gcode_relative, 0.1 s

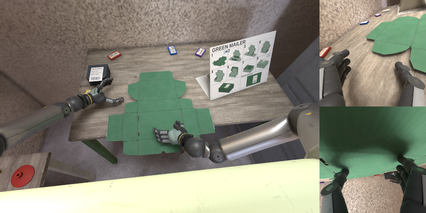R 422 -76 826, 66 36 -66, -41 91 9, 116, tips 0 -68 145, 23 66 146, 0 65 147, -23 65 147. L 680 199 849, 59 -72 -38, -81 -49 -33, 110, tips 0 65 145, 23 -63 147, 0 -63 147, -23 -63 147. Base. Head -6 58. Camera 120 -7 1540, 52 -5 -85, -10 -99 0

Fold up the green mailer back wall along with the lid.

T1 G91 G1 X-0.9 Y-0.1 Z0.0 A-0.2 B-2.8 C-0.2 S114.0
T2 G91 G1 X0.0 Y0.0 Z0.0 A0.0 B0.0 C0.0 S110.0
